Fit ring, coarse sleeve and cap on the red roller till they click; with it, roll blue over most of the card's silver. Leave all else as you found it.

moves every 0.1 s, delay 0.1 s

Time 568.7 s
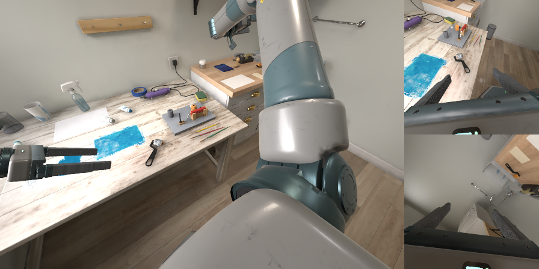C546 R573526476586498551457550575128e538496365 L416594315560563548577471443128e362606219

R494494495498503489500e487512507
R495495496498502491500
R496495496499502492500
R497496496499502494500
R497497497499501495500
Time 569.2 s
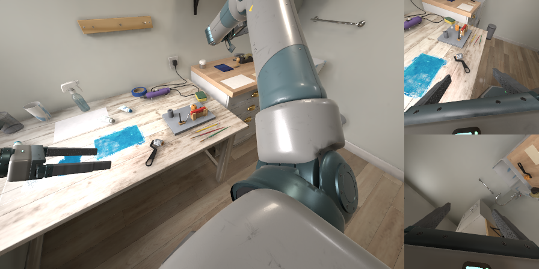C546 R571524475587487548467558575128e534498367 L416594315560563548577471443128e362606219

R498497497
hold
hold
hold
hold
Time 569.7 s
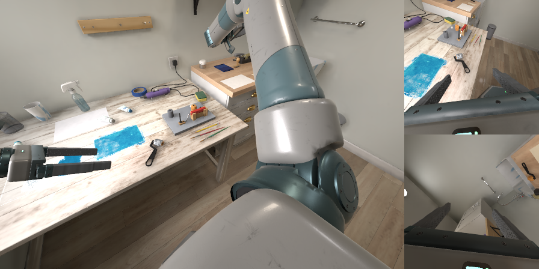C546 R570524475587485548470560574128e534499367 L416594315560563548577471443128e362606219

hold
hold
R500497497
R500496496
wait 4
R501501495502502502460e501506503 L493499493500498500500
R502503491503504505460e505507504 L484499487500495500500
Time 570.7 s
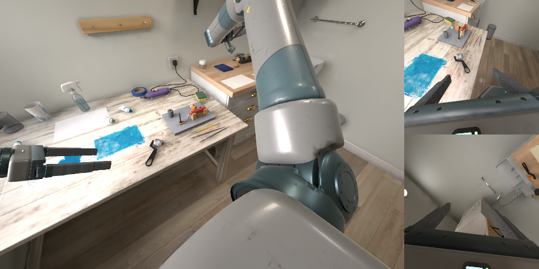C546 R570523474587485548470560574128e534498367 L415594315560563548577471443128e362606219

R504507485505506510460e511508505 L471498477500491500500
R505509480507508514485e516508505 L460498469500488500500
R506512476509509517500e519509506 L451498462500486500500
R507513474511510518500e517507504 L445498459500485500500
R507515473511511519500e513505503 L442499457500484500500
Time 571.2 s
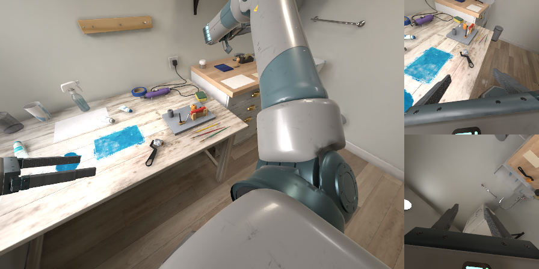C546 R571527468592495539468548582080e541500368 L402593305553563556584471454128e358606201

R507516473511511519500 L441498456500483500500
R506516473511511520500 L441499455500483500500
R506516473511511520500 L441498455500483500500
R506516473511512520500 L441498455500483500500
R505516474511511520500 L441498455500483500500
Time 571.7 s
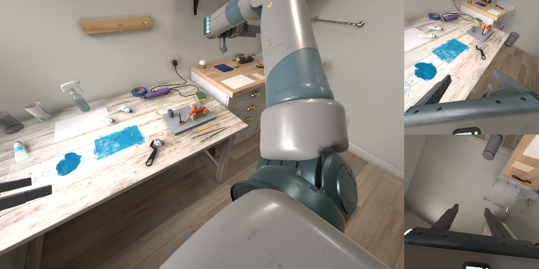C546 R574534458595516525471526592080e547499367 L378593288539563567592470474128e358602173

R505516474511512520500 L441499455500483500500e509486443
R505516474511511520500 L441498455500483501500e511486446
R505516474511511520500 L445498457500484501500e511486454
R505517475511511520500 L450498461499486501500
R504517475511511520500 L460499469499488500500
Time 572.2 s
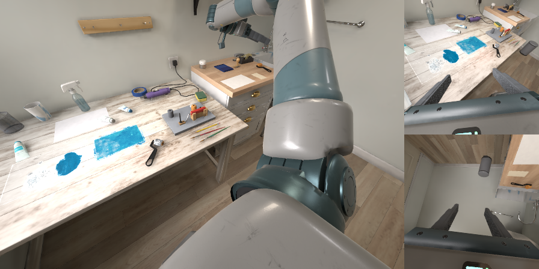C546 R576541449591538515482505598080e557497365 L355592271523563574595470496128e362596152

R503517476510511520500e527496491 L470499477500491500500
R503516476510511520500e526493489 L482499486
R503516476510511520500e525490486
R503516476511512520500e527490484
R503516476511512520500e528489482
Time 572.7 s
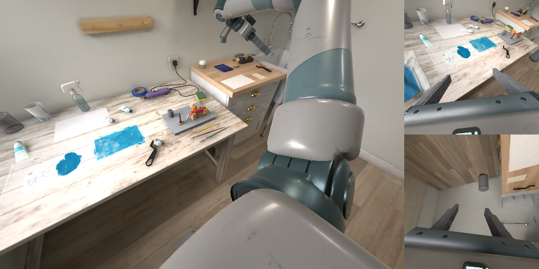C546 R577547439580560510497487599080e568494360 L345592264516563576595470505128e363594146

R503516476511512520500e530489480
R502516476511511521500e535494480
R502516477511511521500
R502515477510511521500
R502515478510511520500
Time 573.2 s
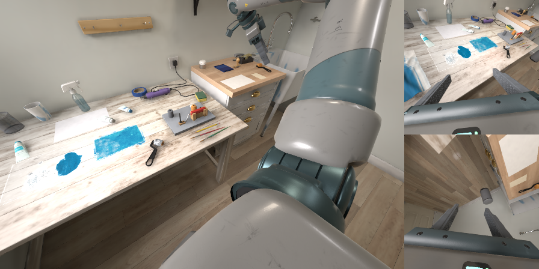C546 R577554431562578510518474595080e584493352 L345592264516563576595470505128e363594146

R502514478510511520500
R501514478510511520500
R501514478511511520500
R500514478511511520500
R500514478511511520500
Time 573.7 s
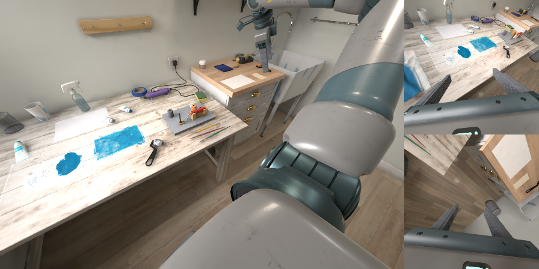C546 R578560422540590515540468586080e604501343 L345592264516563576595470505128e363594146

R500513478510511520500e543528473
R500513479510511520500e538518468
R500512479510511520500e535513464
R499512479510511520500
R496513481511511520500
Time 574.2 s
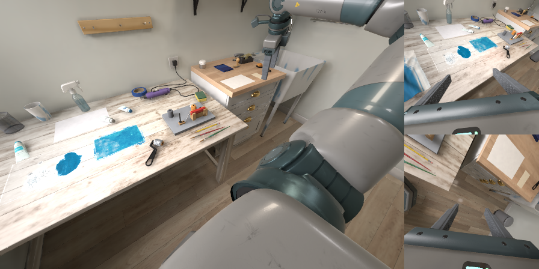C546 R578566414517595525561470573080e620510329 L345592264516563576595470505128e363594146

R491514483510511520460
R481517488510511520500
R471518493510511519500
R457521500509510518500
R446523506508508516500
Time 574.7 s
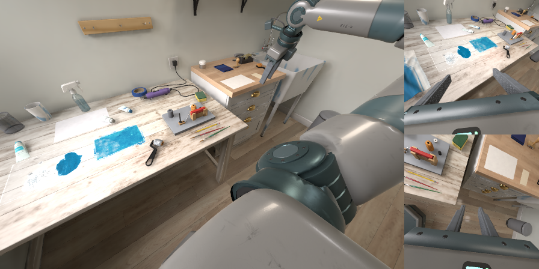C546 R571572410497592538578478559040e628515319 L345592265516563576595470505128e363594147

R438524512507506513500
R434523516506505511500
R432522519505504509500e479537552
R432521520504504507500
R432521521504503507500
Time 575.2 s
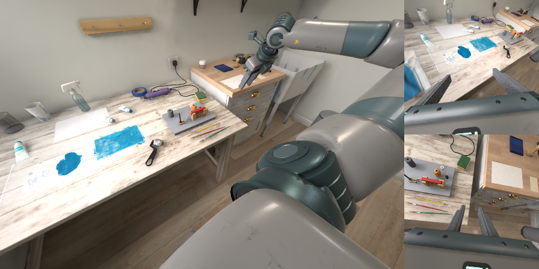C546 R546582415486587547585487550040e623527335 L345592265516563576595470505128e363594147

R433521521504503507500
R433521521504503507500
R433521521504504506500
R433521521504504506500
R433520521504504506500e436575542
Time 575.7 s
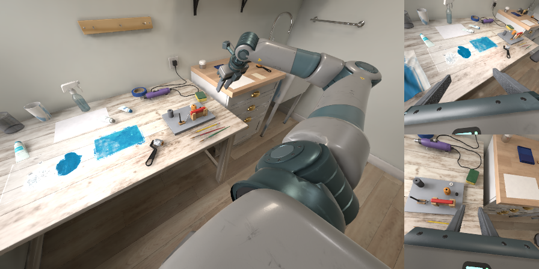C546 R520590424481584551588492546040e605557358 L345592264515563576595470505128e363594146

R433521521504504506500
R434521520504503506500
R440524520503503505500
R448526520503502505500
R459527518
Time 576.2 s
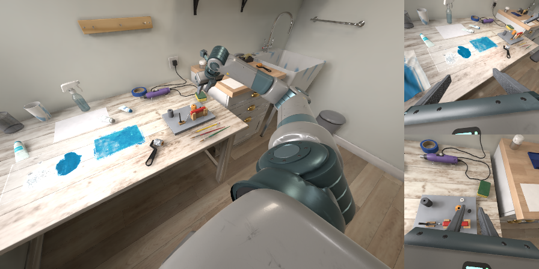C546 R494599433477580555591497541040e582578369 L345592264515563576595470505128e363593146

R469528517502501503500
R476533517502501502500
R481538518
R486537516
R491529513
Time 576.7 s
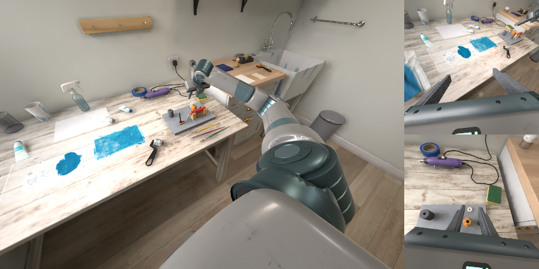C546 R482613441476578557592499540040e573587370 L345592264515563576595470505128e363593146

R496517508
hold
R500503500
hold
hold
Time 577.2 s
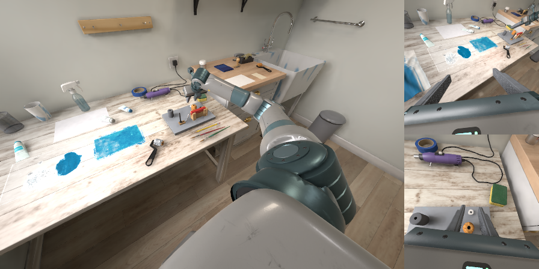C546 R481619443475578558592499540040e572589370 L345592264516563576595470505128e363593146

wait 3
R501499500 L501499499
L502499499
hold
R501499500
hold
hold
R500505502
R500512504
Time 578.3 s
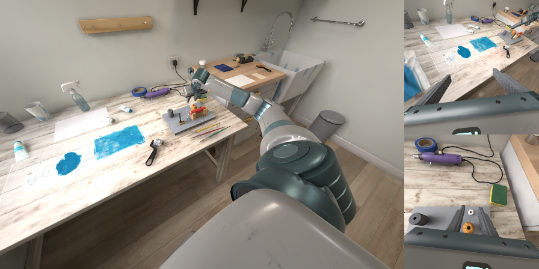C546 R481619444475578558592499540040e572589370 L345592264516563576595470505128e363593146

R499521507500500501500
R498525508
R498523508
R499519506
R499511503
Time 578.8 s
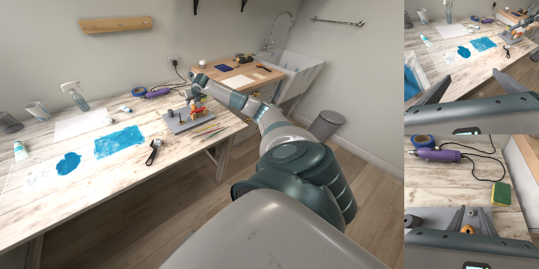C546 R480627447475578558592500540040e570592369 L345592264516563576595470505128e363593146

hold
hold
hold
hold
R500499500500500500460
hold
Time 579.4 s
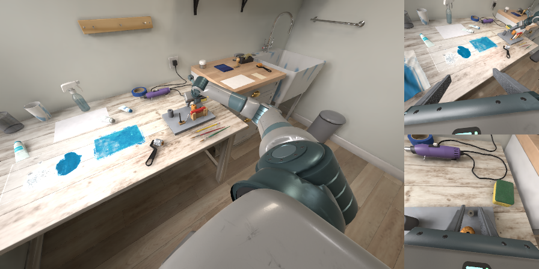C546 R480630447475578558592500540040e570593368 L345592264516563576595470505128e363593146

hold
R501499499
R501494499
R501485499
R500473496500499500500
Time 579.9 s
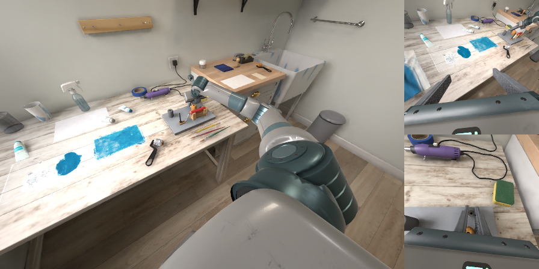C546 R480628447475578558592500540018e570593369 L345592264516563576595470505128e363593146

R498463490500497500500
R494461478500494500500
R489464464500490500500
R484469450500486500500
R481473439500482500500
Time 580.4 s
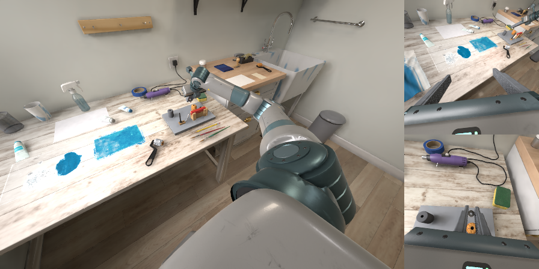C546 R477615438470577556588500548018e572588370 L345592264516563576595470505128e363593146

R479476432499480500500
R479478430499479500500
R480481432499480500500
R482486438499482500500
R485494450499486500500
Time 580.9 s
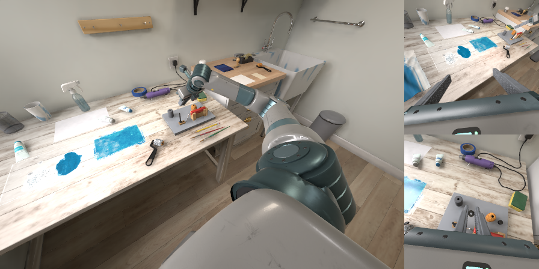C546 R468606412457577546572499569018e576585370 L345592264516563576595470505128e363593146

R490502464499491500500
R494507477
R497506488500498500500
hold
hold
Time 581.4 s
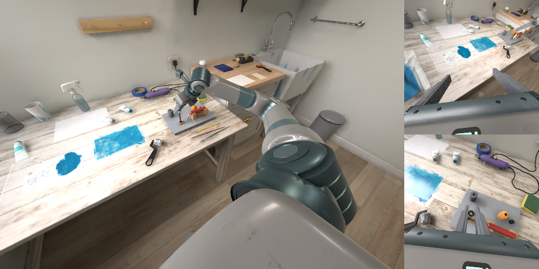C546 R465608403453578542566500575018e576586369 L345592264516563576595470505128e363593146

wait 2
R501503499
R501507499
R501512499
R501516499
R501522499
